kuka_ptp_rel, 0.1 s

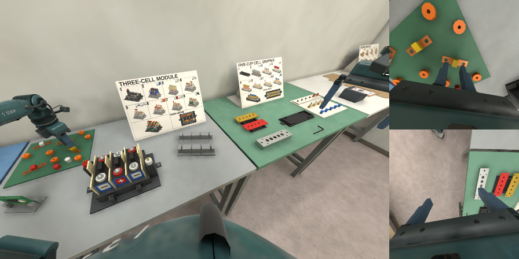R joints 121 63 -101 89 -76 107 -108, 451 -387 297, -1 -1 -100, 71 70 -1, 110. L joints 90 65 -111 45 -75 76 -36, 461 630 53, 0 0 -100, -25 -97 0, 27. Torso joints 410. Base. Camera 113 9 496, 75 8 -66, 10 -99 0

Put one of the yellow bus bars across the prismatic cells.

L: PTP_REL {A1 -1.26, A2 -0.36, A3 0.11, A4 -0.34, A5 0.49, A6 -1.00, A7 -0.10}
